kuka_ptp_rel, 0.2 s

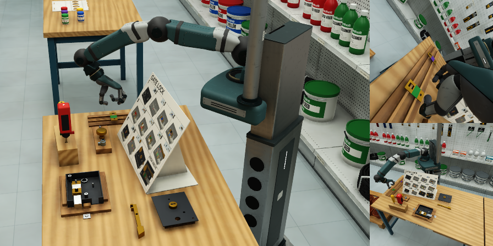R joints -23 75 47 98 154, 555 211 70, -19 21 -96, -73 -69 -1, 23, tips 16 20 106, 16 73 107, 6 44 74. Torso joints 695. Base. Camera -788 1656 1080, 49 -73 -48, -82 -57 3

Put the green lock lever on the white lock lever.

PTP_REL {A1 -0.04, A2 4.62, A3 -4.38, A4 0.42, A5 0.69}
GRIP(24.1)
SET_index({index_x 0.4, index_y 0.0, index_z 1.3})
SET_middle({middle_x 0.0, middle_y -0.2, middle_z 1.0})
